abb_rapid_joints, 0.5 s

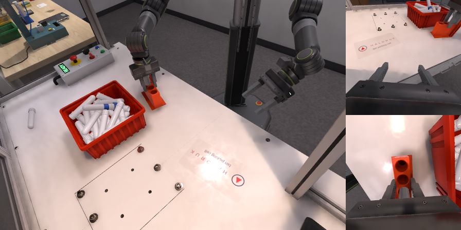R joints 7 40 84 39 -92 -33, 436 -485 929, 0 0 -100, 51 -86 0, 38. L joints 26 -13 60 42 -63 -75, 578 -87 948, 25 -78 -57, -95 -31 0, 80. Torso joints 910. Camera 1092 -258 1477, -65 -15 -74, -7 99 -14
T_ROB_R: MoveAbsJ [7.1,39.7,83.6,39.3,-91.6,-33.3], vmax, fine, tool0;
T_ROB_R: g_MoveTo 37.5;
T_ROB_L: MoveAbsJ [26.1,-13.2,60.1,42.0,-62.6,-75.2], vmax, fine, tool0;
T_ROB_L: g_MoveTo 80.3;
Set_torso [909.6];

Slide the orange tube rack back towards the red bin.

T_ROB_R: MoveAbsJ [6.7,40.4,82.6,40.2,-90.7,-36.6], vmax, fine, tool0;
T_ROB_R: g_MoveTo 27.7;
T_ROB_L: MoveAbsJ [26.2,-13.3,59.9,41.9,-62.5,-75.2], vmax, fine, tool0;
